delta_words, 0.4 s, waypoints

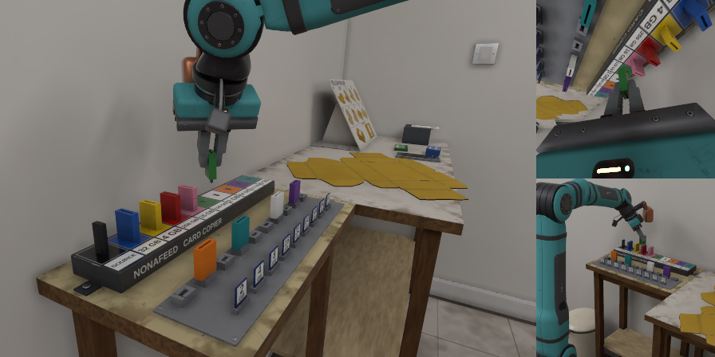R -87 123 514, -18 87 47, -93 1 -37, 11. Camera 258, 1 29 96, 100 -4 0

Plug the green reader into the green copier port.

R left 23 down 9 away 68 ccw 25 tipleft 1 close 11
